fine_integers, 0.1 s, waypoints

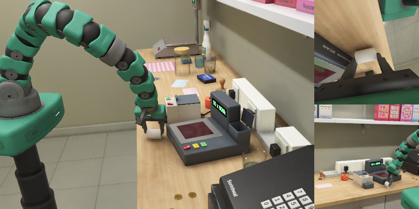R 540 93 39, -2 34 -94, -100 -5 0, 56. Camera 846 -989 628, -23 89 -39, 97 22 -7
54043,9305,3862,-20851,19859,3681,5612

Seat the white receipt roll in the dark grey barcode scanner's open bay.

56068,8736,10901,-18874,21380,3678,5118
